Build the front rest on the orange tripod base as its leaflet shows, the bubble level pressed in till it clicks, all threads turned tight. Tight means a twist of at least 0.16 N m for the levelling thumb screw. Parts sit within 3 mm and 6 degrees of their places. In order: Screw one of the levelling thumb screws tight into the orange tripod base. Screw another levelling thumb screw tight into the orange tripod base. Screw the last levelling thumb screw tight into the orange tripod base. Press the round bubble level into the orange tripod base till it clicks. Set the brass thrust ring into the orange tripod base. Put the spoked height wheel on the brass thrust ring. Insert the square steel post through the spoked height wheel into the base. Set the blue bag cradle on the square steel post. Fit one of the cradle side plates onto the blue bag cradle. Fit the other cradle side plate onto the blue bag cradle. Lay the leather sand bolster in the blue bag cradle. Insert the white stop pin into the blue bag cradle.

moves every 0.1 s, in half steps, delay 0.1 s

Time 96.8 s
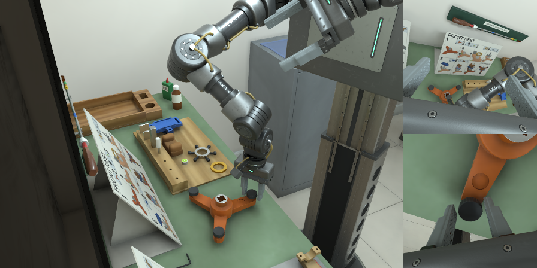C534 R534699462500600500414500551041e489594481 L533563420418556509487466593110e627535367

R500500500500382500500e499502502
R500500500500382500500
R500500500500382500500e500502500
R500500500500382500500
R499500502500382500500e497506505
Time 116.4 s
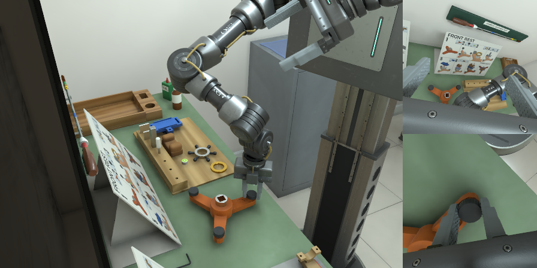C534 R534700462500600500598500479031e487607491 L533563420418556509487466593110e627535367

hold
hold
R500500500500500500500
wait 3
R501500498500474500510
R502500497500448500500
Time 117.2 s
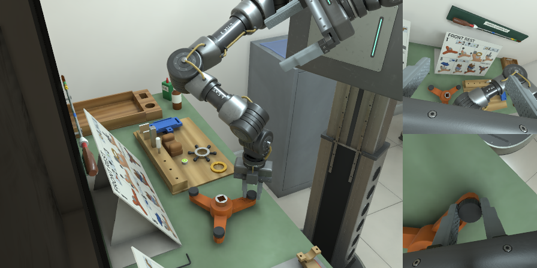C534 R534700462500600500598500479031e487607491 L533563420418556509487466593110e627535367

R501500498500422500500
R500500500500404500500e502480485
R500500500500394500500
R500500500500390500500
R502500501500390500500e504478483
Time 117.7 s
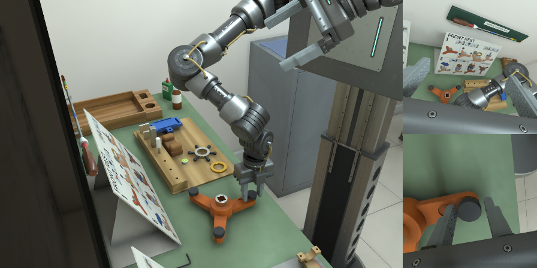C534 R534701462500600500589500546041e487604488 L533563420418556509487466593110e627534367

R500498500500390500500
R500500500500392500500
R500500500500392500500e504476483
R500500500500392500500
R500498500500390500500
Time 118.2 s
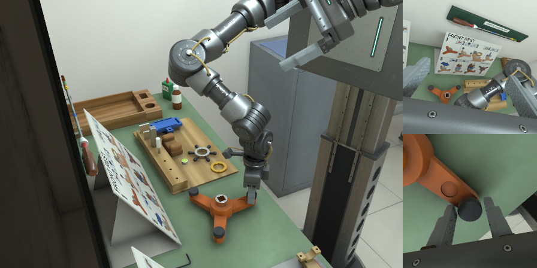C534 R535701462500600500512500599041e488598484 L533563420418556509487466593110e627535367

R500500500500390500500
R500500500500390500500e502496497
R499500502500392500500
R501500503500392500500e497504505
R500500500500390500500
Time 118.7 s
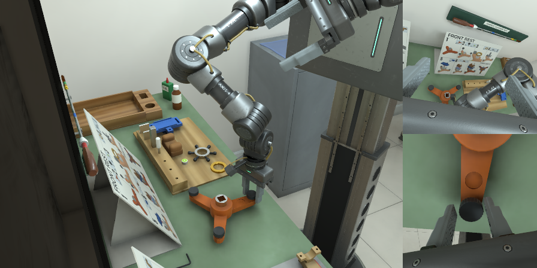C534 R534701462500600500425500566041e489595482 L533563420418556509487466593110e627534367

R502500501500390500500e500500500
R500498500500390500500e500500500
R500500500500390500500
R499500502500392500500e499502502
R500500500500402500479
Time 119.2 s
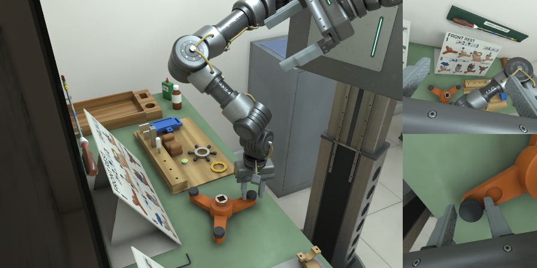C534 R535701462500600500403500476041e489594481 L533563420418556509487466593110e627535367

R500500500500456500500
R500500500500520500500
R502500501500572500500
R502500501500598500500
R502500501500608500500
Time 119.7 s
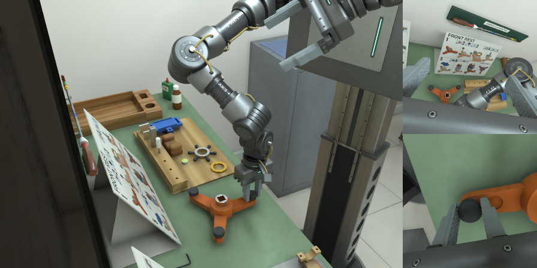C534 R534701462500600500409500458031e489596482 L533563420418556509487466593110e627535367

R502500501500610500500
R502500501500610500500
R503500502500608500500e495520516
R503500502498610499500
R503500502500610500500
